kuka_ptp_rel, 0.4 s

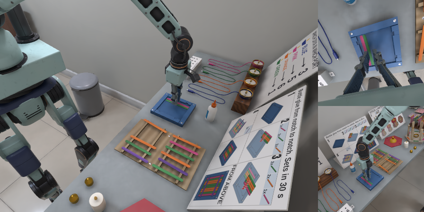R joints -38 59 9 79 -6 40 40, 453 425 50, -1 8 -100, 12 -99 -8, 14. Torso joints 430. Base. Camera 762 -125 606, -42 58 -69, 79 61 3

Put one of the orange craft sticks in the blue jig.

PTP_REL {A1 3.76, A2 -5.47, A3 -2.22, A4 10.91, A5 -0.50, A6 -4.10, A7 -1.07}
